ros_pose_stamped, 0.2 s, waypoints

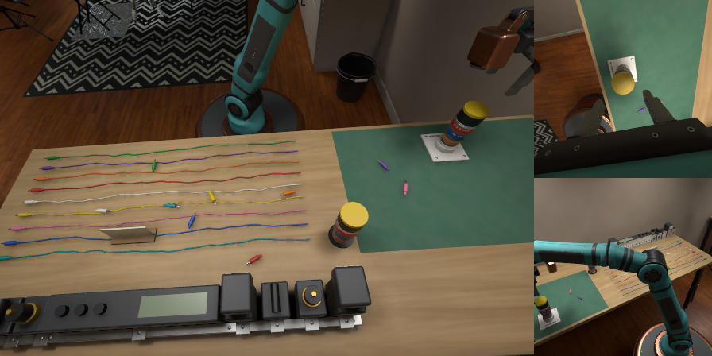R 446 684 1019, -1 0 -100, 99 12 -1, 68. Base. Camera 961 160 1432, -52 -5 -85, -2 100 -5
pose: {position: {x: 0.4458, y: 0.6844, z: 1.0193}, orientation: {x: -0.664, y: -0.748, z: 0.002, w: 0.002}}
gripper: {position: 0.0679}
base: {forward: 0.0000, left: 0.0000, turn_left: 0.000}

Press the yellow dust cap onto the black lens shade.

finished: true
